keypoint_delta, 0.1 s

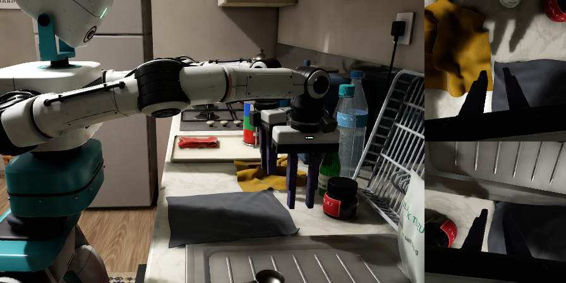R 193 368 769, 0 100 0, -100 0 -8, 30. L 155 369 984, 8 100 2, 27 0 -96, 30. Base. Camera 446, 0 29 96, 100 0 0

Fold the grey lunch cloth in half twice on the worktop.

R494490499499501500499500500 L496491499505500503492500498 B500500500
